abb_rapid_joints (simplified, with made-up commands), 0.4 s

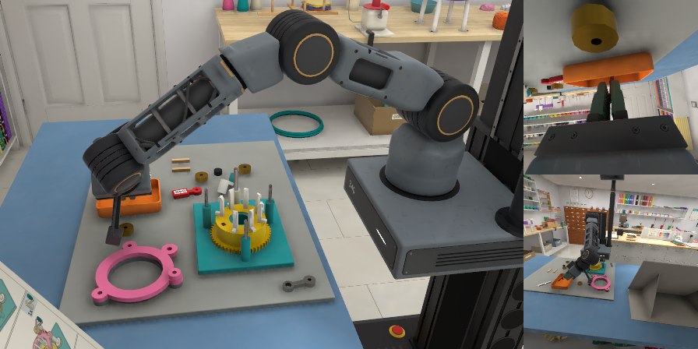R joints -11 59 65 -48 73 -60, 640 -19 59, 3 -71 -70, 100 5 -1, 7. Torso joints 510. Base. Camera 529 799 573, -15 -84 -52, -99 16 3
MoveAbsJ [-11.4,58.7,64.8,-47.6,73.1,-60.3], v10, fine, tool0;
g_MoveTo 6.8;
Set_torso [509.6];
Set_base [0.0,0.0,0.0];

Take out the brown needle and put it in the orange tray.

MoveAbsJ [-11.4,59.1,64.7,-47.6,72.9,-60.0], v20, fine, tool0;
g_MoveTo 21.7;
